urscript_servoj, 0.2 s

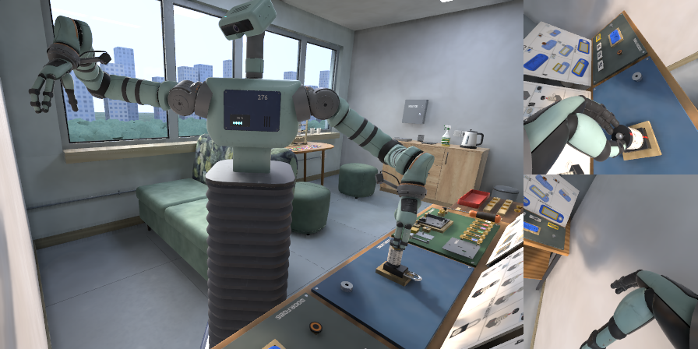R joints -22 93 47 118 117 -91 53, 358 -431 399, 0 0 -100, 100 0 0, 81, tips 13 -10 103, 18 89 104, 3 90 105. L joints -4 58 0 112 84 -83 21, 359 400 98, -18 6 -98, -92 34 19, 18, tips 12 -23 104, 20 -55 105, 6 -53 105. Torso joints 365. Base. Camera 989 58 421, -97 -2 -25, -3 100 4
servoj([-0.3796, 1.6276, 0.8245, 2.0658, 2.0415, -1.5858, 0.9293]) # right
rq_move(0) # right
set_thumb([0.013, -0.010, 0.103]) # right
set_index([0.018, 0.089, 0.104]) # right
set_middle([0.003, 0.090, 0.105]) # right
servoj([-0.0711, 1.0146, -0.0030, 1.9501, 1.4613, -1.4480, 0.3677]) # left
rq_move(197) # left
set_thumb([0.012, -0.023, 0.104]) # left
set_index([0.020, -0.055, 0.105]) # left
set_middle([0.006, -0.053, 0.105]) # left
set_torso([0.365])
set_base([0.000, 0.000, 0.0000])

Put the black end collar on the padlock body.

servoj([-0.0725, 1.0064, -0.0084, 1.9439, 1.4503, -1.4404, 0.3603]) # left
rq_move(243) # left
set_thumb([0.014, -0.034, 0.102]) # left
set_index([0.019, -0.050, 0.104]) # left
set_middle([0.005, -0.049, 0.103]) # left
set_base([0.000, 0.000, -0.0003])
